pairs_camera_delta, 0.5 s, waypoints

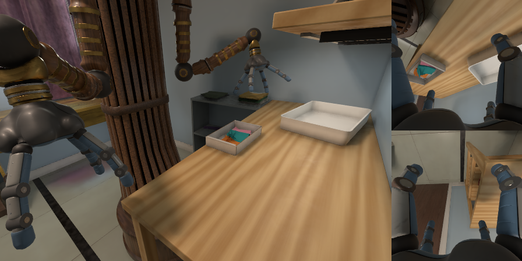R -244 122 357, 23 95 22, 97 -24 -1, 195, tips 0 -109 179, 110 0 179, 0 110 179, -110 0 179. L 346 -222 973, 14 99 5, 65 -13 75, 195, tips 0 110 179, 146 0 157, 0 -110 178, -146 0 157. Base. Camera 1178, -4 -92 -40

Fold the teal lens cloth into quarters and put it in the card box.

R: position x=-1 y=+0 z=+0 rotation rx=+0.0 ry=+0.1 rz=-0.1 thumb thumb_x=+0 thumb_y=+0 thumb_z=+0 index index_x=+0 index_y=+0 index_z=+0 middle middle_x=+0 middle_y=+0 middle_z=+0 ring ring_x=+0 ring_y=+0 ring_z=+0 | L: position x=+14 y=-11 z=+24 rotation rx=-0.6 ry=+0.3 rz=-1.9 thumb thumb_x=+0 thumb_y=+0 thumb_z=+0 index index_x=+0 index_y=+0 index_z=+0 middle middle_x=+0 middle_y=+0 middle_z=+0 ring ring_x=+0 ring_y=+0 ring_z=+0 | base forward=-1 left=+0 turn_left=+0.0
